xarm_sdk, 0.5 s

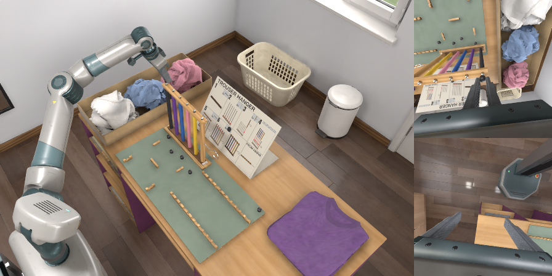R 333 -505 312, 0 0 -100, 0 100 0, 128. L 751 503 366, 34 0 -94, 0 100 0, 17. Base. Camera 143 -552 1442, 39 49 -78, 79 -62 0
right.set_servo_cartesian([332.9, -505.1, 311.9, 179.9, -0.2, 180.0])
right.set_gripper_position(850)
left.set_servo_cartesian([750.7, 503.0, 365.6, -179.9, 19.6, 179.9])
left.set_gripper_position(112)
base.move(0.0, 0.0, 0.0)

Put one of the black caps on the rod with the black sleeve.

right.set_servo_cartesian([331.9, -505.0, 312.4, 179.9, -0.1, 180.0])
left.set_servo_cartesian([750.4, 503.9, 363.8, -179.9, 19.8, 180.0])
left.set_gripper_position(0)
base.move(0.1, 0.1, 0.0)
